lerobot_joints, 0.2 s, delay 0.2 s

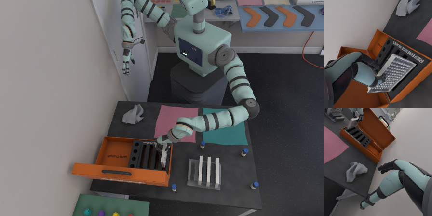R joints -34 135 55 123 113 -47 48, 430 -177 274, 0 0 -100, 86 50 0, 81, tips 13 -10 103, 18 89 104, 3 90 105. L joints 67 73 -56 91 101 -58 -5, 600 300 151, 19 17 -97, -67 75 0, 9, tips 12 -27 104, 18 -48 105, 3 -50 104. Torso joints 241. Base. Camera 805 623 1010, -34 -49 -80, -75 66 -8
{"right_j1.pos": -33.7, "right_j2.pos": 135.0, "right_j3.pos": 54.5, "right_j4.pos": 123.1, "right_j5.pos": 113.2, "right_j6.pos": -47.1, "right_j7.pos": 48.5, "right_grip.pos": 100, "right_thumb_x.pos": 12.6, "right_thumb_y.pos": -10.4, "right_thumb_z.pos": 103.3, "right_index_x.pos": 17.8, "right_index_y.pos": 89.0, "right_index_z.pos": 104.3, "right_middle_x.pos": 3.4, "right_middle_y.pos": 89.6, "right_middle_z.pos": 105.3, "left_j1.pos": 66.9, "left_j2.pos": 72.7, "left_j3.pos": -56.4, "left_j4.pos": 90.8, "left_j5.pos": 100.7, "left_j6.pos": -57.6, "left_j7.pos": -4.7, "left_grip.pos": 11, "left_thumb_x.pos": 12.1, "left_thumb_y.pos": -27.4, "left_thumb_z.pos": 104.2, "left_index_x.pos": 18.0, "left_index_y.pos": -48.4, "left_index_z.pos": 105.3, "left_middle_x.pos": 3.2, "left_middle_y.pos": -49.8, "left_middle_z.pos": 104.4, "t1.pos": 240.6, "forward.pos": 0.0, "left.pos": 0.0, "turn_left.pos": 0.0}

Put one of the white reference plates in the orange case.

{"right_j1.pos": -33.7, "right_j2.pos": 135.0, "right_j3.pos": 54.5, "right_j4.pos": 123.0, "right_j5.pos": 113.2, "right_j6.pos": -47.1, "right_j7.pos": 48.4, "right_grip.pos": 100, "right_thumb_x.pos": 12.6, "right_thumb_y.pos": -10.3, "right_thumb_z.pos": 103.3, "right_index_x.pos": 17.8, "right_index_y.pos": 89.0, "right_index_z.pos": 104.3, "right_middle_x.pos": 3.4, "right_middle_y.pos": 89.6, "right_middle_z.pos": 105.3, "left_j1.pos": 66.5, "left_j2.pos": 72.4, "left_j3.pos": -56.4, "left_j4.pos": 90.8, "left_j5.pos": 99.9, "left_j6.pos": -56.8, "left_j7.pos": -4.5, "left_grip.pos": 0, "left_thumb_x.pos": 14.6, "left_thumb_y.pos": -47.4, "left_thumb_z.pos": 96.6, "left_index_x.pos": 16.9, "left_index_y.pos": -35.5, "left_index_z.pos": 100.4, "left_middle_x.pos": 3.5, "left_middle_y.pos": -44.3, "left_middle_z.pos": 101.9, "t1.pos": 240.7, "forward.pos": 0.0, "left.pos": 0.0, "turn_left.pos": 0.0}
